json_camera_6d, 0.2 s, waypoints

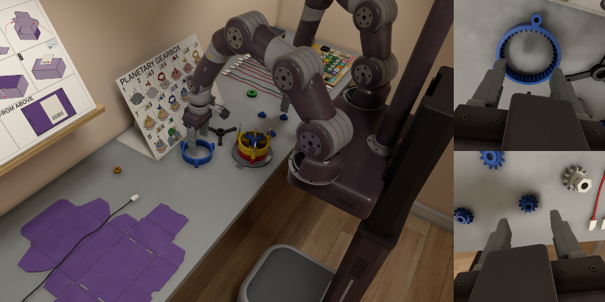R 236 -178 1527, -7 74 67, 49 -56 67, 56. L -98 -43 1334, -8 73 67, 49 -56 67, 63. Base. Camera 948, 7 -74 -67
{"right": {"position": [0.236, -0.178, 1.527], "rotation": [-0.871, -0.371, 0.322, 0.486, -0.561, 0.670], "gripper": 0.056}, "left": {"position": [-0.098, -0.043, 1.334], "rotation": [-0.869, -0.382, 0.316, 0.490, -0.561, 0.667], "gripper": 0.063}, "base": [0.000, 0.000, 0.000]}

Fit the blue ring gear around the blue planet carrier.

{"right": {"position": [0.235, -0.178, 1.528], "rotation": [-0.871, -0.370, 0.322, 0.486, -0.561, 0.670], "gripper": 0.056}, "left": {"position": [-0.100, -0.027, 1.347], "rotation": [-0.869, -0.382, 0.316, 0.489, -0.562, 0.667], "gripper": 0.063}, "base": [0.000, 0.000, 0.000]}
